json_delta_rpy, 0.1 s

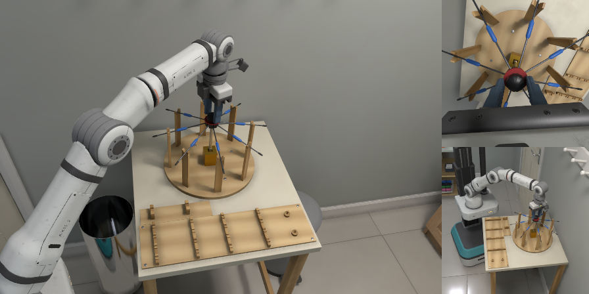R 676 249 204, 0 0 -100, 7 -100 0, 39. Camera 235 -482 880, 40 61 -69, 87 -50 6

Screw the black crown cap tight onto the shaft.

{"arm": {"grip": 0.24}}
